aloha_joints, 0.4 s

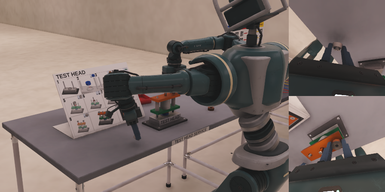R joints 99 22 -95 94 -82 88 -93, 455 -49 157, 0 0 -100, -27 -96 0, 29. L joints 97 69 -114 114 103 -71 93, 354 274 45, -18 -24 -95, 80 -60 0, 28. Torso joints 375. Base. Camera -645 1149 628, 71 -64 -30, -67 -74 0
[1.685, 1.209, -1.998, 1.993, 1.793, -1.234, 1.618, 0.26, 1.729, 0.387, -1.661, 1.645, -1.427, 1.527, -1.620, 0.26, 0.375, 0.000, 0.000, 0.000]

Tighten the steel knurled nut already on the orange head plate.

[1.736, 1.153, -2.034, 2.185, 1.393, -1.299, 1.972, 0.00, 1.755, 0.383, -1.695, 1.645, -1.407, 1.503, -0.667, 0.00, 0.375, 0.000, 0.000, 0.000]
